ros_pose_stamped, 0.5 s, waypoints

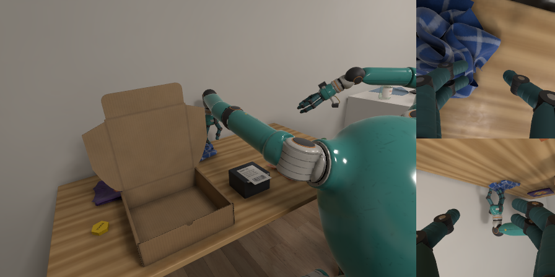R 497 -85 1033, 51 66 -56, -79 61 0, 70, tips 0 -44 146, 12 43 146, -12 43 146. L 722 294 860, 4 1 -100, 34 -94 0, 46, tips 0 33 145, 12 -31 147, -12 -31 146. Base. Camera -398 628 1362, 89 -25 -39, -30 -95 -9
right_pose: {position: {x: 0.4966, y: -0.0852, z: 1.0334}, orientation: {x: -0.390, y: 0.792, z: 0.207, w: 0.422}}
right_gripper: {position: 0.0697}
right_thumb: {thumb_x: 0.0000, thumb_y: -0.0441, thumb_z: 0.1456}
right_index: {index_x: 0.0115, index_y: 0.0426, index_z: 0.1464}
right_middle: {middle_x: -0.0115, middle_y: 0.0427, middle_z: 0.1464}
left_pose: {position: {x: 0.7218, y: 0.2940, z: 0.8602}, orientation: {x: -0.985, y: -0.170, z: -0.019, w: 0.001}}
left_gripper: {position: 0.0464}
left_thumb: {thumb_x: 0.0000, thumb_y: 0.0326, thumb_z: 0.1454}
left_index: {index_x: 0.0115, index_y: -0.0311, index_z: 0.1469}
left_middle: {middle_x: -0.0115, middle_y: -0.0308, middle_z: 0.1462}
base: {forward: 0.0000, left: 0.0000, turn_left: 0.000}

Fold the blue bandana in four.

right_pose: {position: {x: 0.4967, y: -0.0853, z: 1.0333}, orientation: {x: -0.390, y: 0.792, z: 0.207, w: 0.422}}
right_gripper: {position: 0.0703}
right_thumb: {thumb_x: 0.0000, thumb_y: -0.0444, thumb_z: 0.1456}
right_index: {index_x: 0.0115, index_y: 0.0430, index_z: 0.1465}
right_middle: {middle_x: -0.0115, middle_y: 0.0431, middle_z: 0.1464}
left_pose: {position: {x: 0.7216, y: 0.2954, z: 0.8582}, orientation: {x: -0.994, y: -0.105, z: -0.022, w: -0.003}}
left_gripper: {position: 0.0319}
left_thumb: {thumb_x: 0.0000, thumb_y: 0.0222, thumb_z: 0.1434}
left_index: {index_x: 0.0115, index_y: -0.0218, index_z: 0.1449}
left_middle: {middle_x: -0.0115, middle_y: -0.0233, middle_z: 0.1452}
